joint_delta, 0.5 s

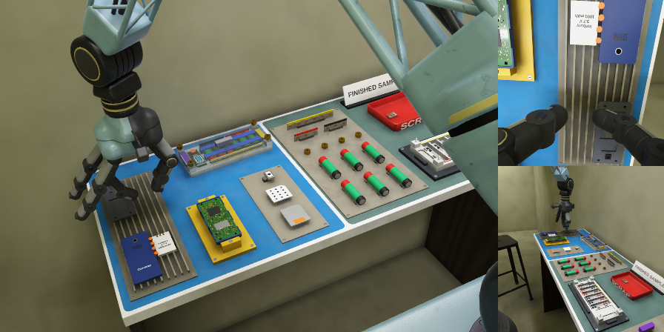R joints -10 47 13 98 -16 37 -58, 719 228 74, 0 0 -100, 0 100 0, 26, tips 0 -26 175, 30 119 162, 0 22 177, -30 122 159. Torso joints 549. Base. Camera -24 287 670, 73 -28 -62, -40 -91 -7

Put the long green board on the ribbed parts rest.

R548426494671486406486505t500498501i500502498m500504502r500502498 B500500500
